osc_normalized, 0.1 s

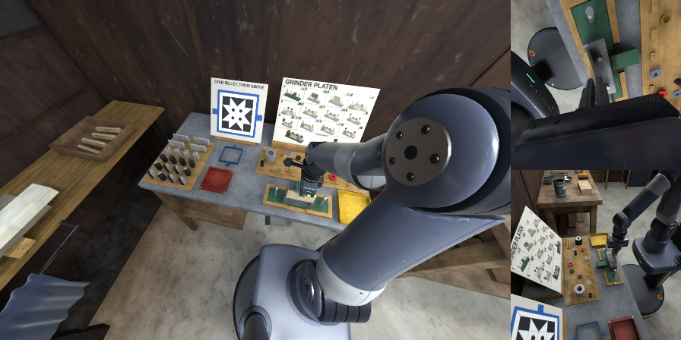R 360 63 120, 0 0 -100, 100 -1 0, 5. Base. Camera 11 170 703, 57 13 -81, 22 -97 0

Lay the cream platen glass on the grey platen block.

[0.000, 0.002, -0.046, 0.000, 0.000, 0.000, 1.00, 0.000, 0.000, 0.000]
